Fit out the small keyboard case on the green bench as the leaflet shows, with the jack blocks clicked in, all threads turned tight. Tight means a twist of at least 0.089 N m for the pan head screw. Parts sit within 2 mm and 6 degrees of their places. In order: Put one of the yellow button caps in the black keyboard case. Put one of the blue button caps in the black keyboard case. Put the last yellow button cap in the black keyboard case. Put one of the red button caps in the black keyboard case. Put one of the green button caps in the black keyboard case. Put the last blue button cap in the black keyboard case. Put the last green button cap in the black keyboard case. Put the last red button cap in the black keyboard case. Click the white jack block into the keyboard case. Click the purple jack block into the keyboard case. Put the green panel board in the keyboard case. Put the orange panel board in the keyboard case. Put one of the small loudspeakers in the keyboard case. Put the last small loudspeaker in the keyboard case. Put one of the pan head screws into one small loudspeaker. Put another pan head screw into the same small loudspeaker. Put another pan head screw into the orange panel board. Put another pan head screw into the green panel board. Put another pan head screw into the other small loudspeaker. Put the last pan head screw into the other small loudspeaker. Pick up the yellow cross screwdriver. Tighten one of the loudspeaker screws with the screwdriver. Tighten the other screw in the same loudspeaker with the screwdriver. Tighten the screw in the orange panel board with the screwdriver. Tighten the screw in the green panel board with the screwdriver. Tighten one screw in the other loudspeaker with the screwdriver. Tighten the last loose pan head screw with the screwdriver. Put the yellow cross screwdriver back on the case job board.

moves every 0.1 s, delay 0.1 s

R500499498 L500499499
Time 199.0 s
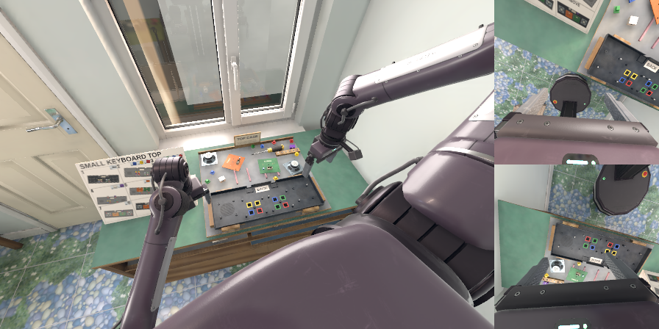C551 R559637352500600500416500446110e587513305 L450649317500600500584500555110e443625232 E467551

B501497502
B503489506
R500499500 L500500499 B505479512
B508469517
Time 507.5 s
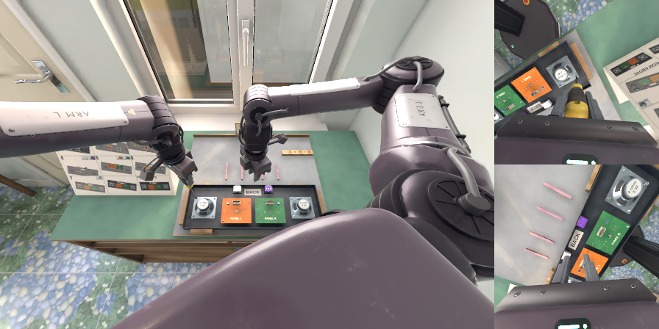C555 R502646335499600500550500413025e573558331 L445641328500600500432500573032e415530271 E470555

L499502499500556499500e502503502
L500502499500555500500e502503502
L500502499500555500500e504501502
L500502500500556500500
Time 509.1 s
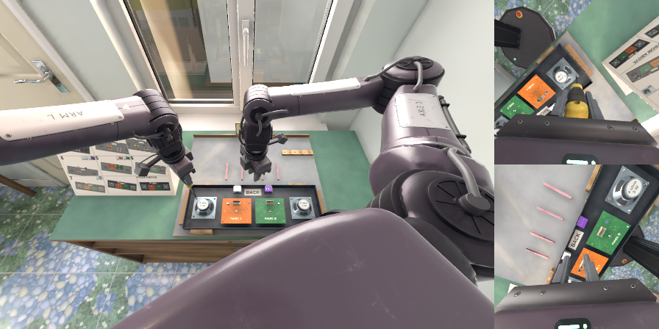C555 R502646335499600500550500413025e573557331 L445640328500600500417500556032e409538270 E470555

L500499497500447500500e498510501
L501499498500447500500
L501499499500446501500
L501500498500446500500e499509501
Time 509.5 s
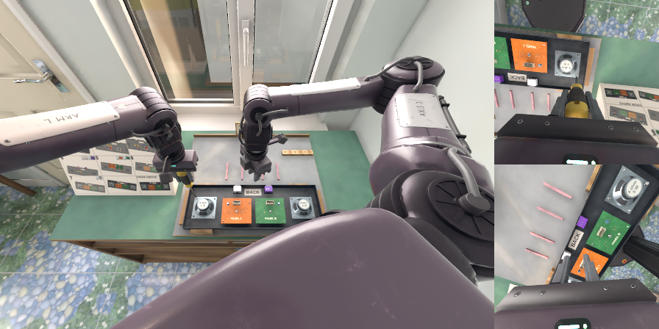C555 R502646335499600500550500413025e573557331 L446639328500600500402500478032e407543270 E470555

L501500499500447500500e501503501
L500499499500447500500e503501502
L500499499500446500500e502504502
L500499499500446500500e503501502
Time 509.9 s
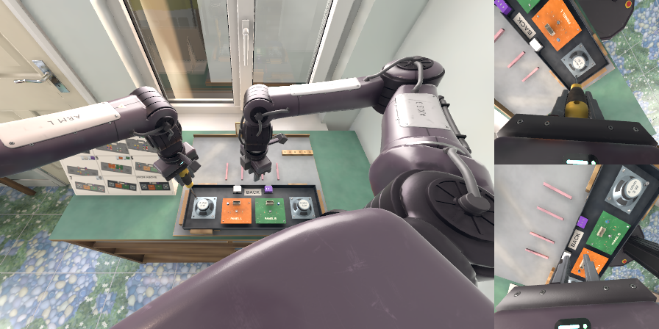C555 R502646335499600500550500413025e573557331 L446640328500600499449500414032e407545270 E470555

L501499499500446500500e502500501
L501499499500447501500e502500501
L500499499500447501500e503501502
L499499500500446500500e503501502
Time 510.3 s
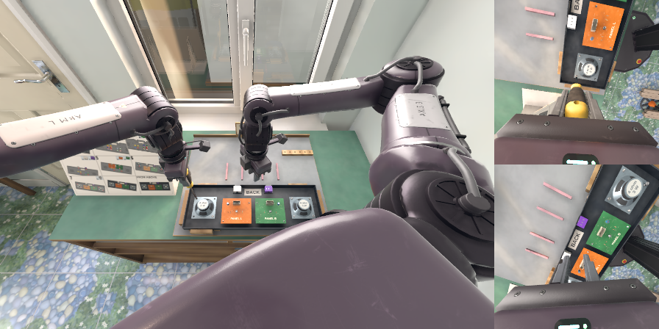C555 R502646335499600500550500413025e573557331 L446640328500600499528500404032e407545271 E470555

L499499499500446500500e502499501
L499499499500446500500
L500499499500450500500
L499503499500469500500
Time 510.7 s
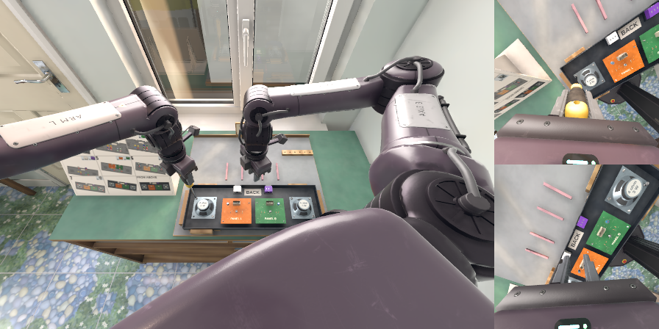C555 R502646335499600500550500413025e573558331 L446640329500600499588500453032e407547271 E470555

L499506499500493500500
L500505498500521500500
L501502497500543500500
L501502497500553500500
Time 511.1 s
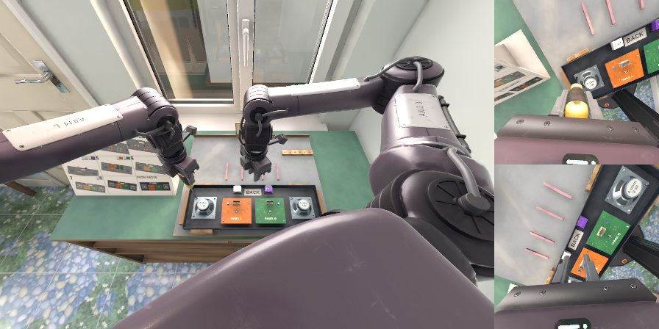C555 R502646335499600500550500413025e573558331 L446641329500600499575500434031e407547271 E470555

L500502497500555500500e507486502
L500502497500555500500
L500502497500555500500
L499501497500555500500
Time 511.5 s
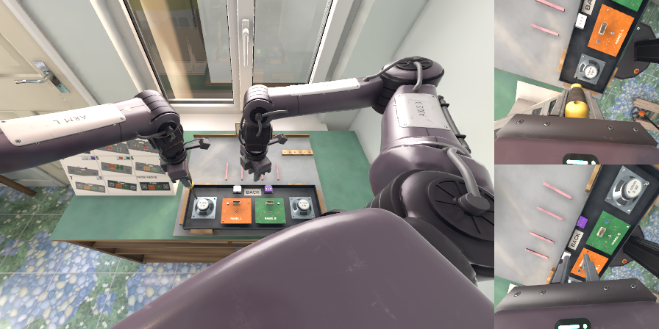C555 R502646335499600500550500413025e573558331 L446641328500600500503500400031e410540271 E470555

L499501497500554500500e510483501
L499502498500554500500
L499502498500555500500
L499502498500555500500
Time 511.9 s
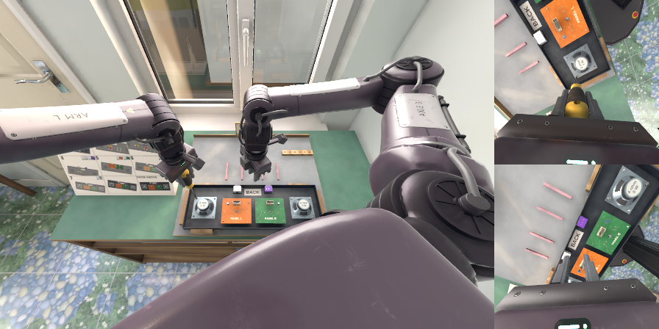C555 R502646335499600500550500413025e572558331 L446641328500600499429500429031e413533272 E470555

L499502498500555500500e508492501
L499502498501555500500e503498501
L499502498501554500500e502500501
L498502498500554499500e501502501
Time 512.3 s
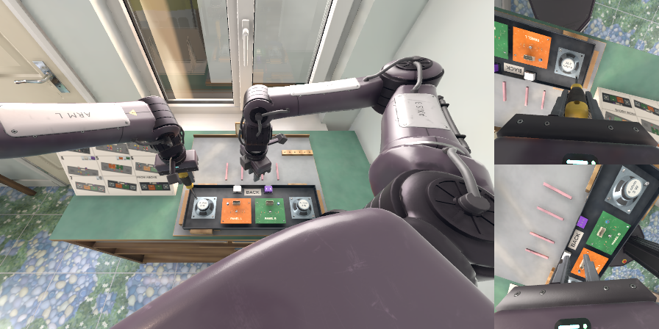C555 R502646335499600500550500413025e572558331 L446641328500600500400500503031e415530271 E470555

L498502499500555499500e500503501
L499502499500555500500e500504501
L499502499500555500500e500505502
L499502499500554500500e501504502
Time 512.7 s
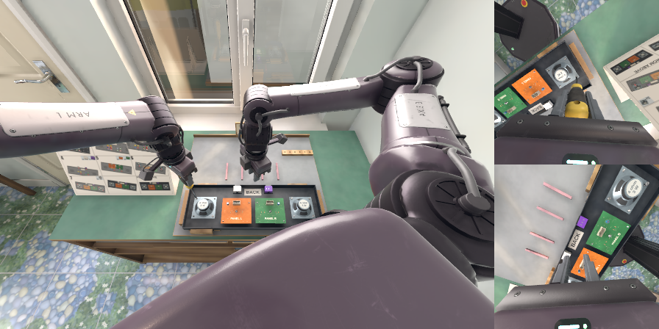C555 R502646335499600500550500413025e573558331 L445641328499600500434500576031e415531271 E470555

L499502499500554499500e501504502
L499502499500555499500e502503502
L500502499500555500500
L500502499500554500500e511493502
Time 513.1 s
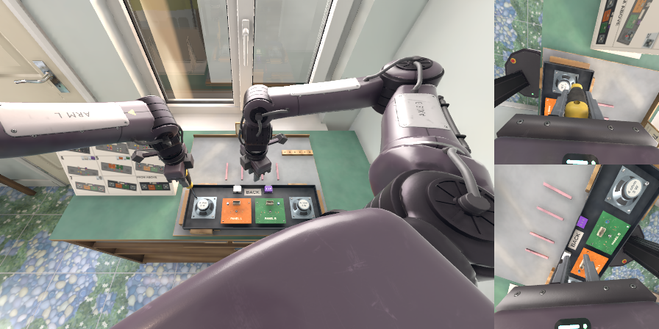C555 R502646335499600500550500413025e573558331 L445642329500600500510500599031e417529272 E470555

L500502499500551500500
L500501499500532500500
L500501498500512500500
hold
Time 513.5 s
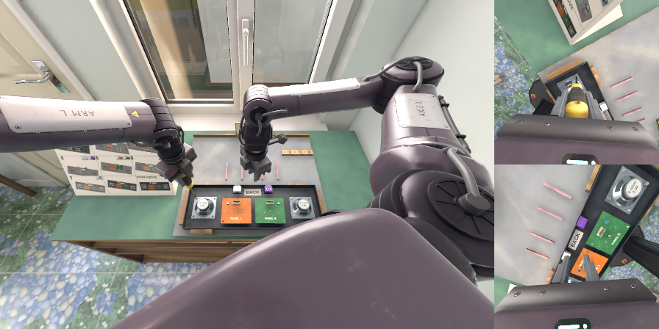C555 R502646335499600500550500413025e572558331 L445641329500600500555500583031e419526271 E470555

hold
L500498498
L500494498500496500500
L500494498500477500500
L499497498500457500500
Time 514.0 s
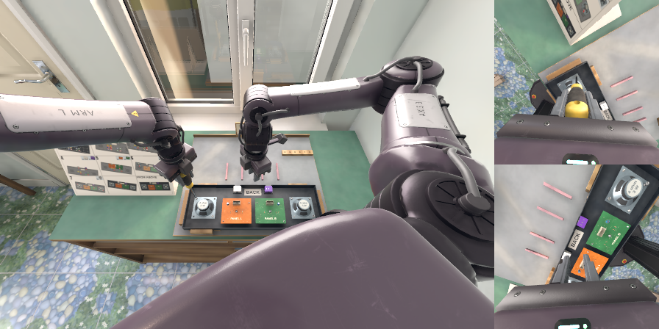C555 R502646335499600500550500413025e573557331 L445640328500600500550500587031e418526271 E470555

L499499498500449500500
L499499498500447500500
L499499497500446500500
L500499497501447500500
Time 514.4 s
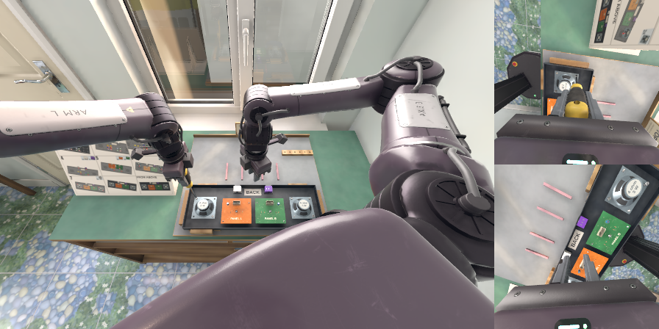C555 R502646335499600500550500413025e573557331 L445640328500600499474501597031e412533271 E470555

L501499497501447501500
L501499498500446501500
L500500498500446500500
L500500498500447500500
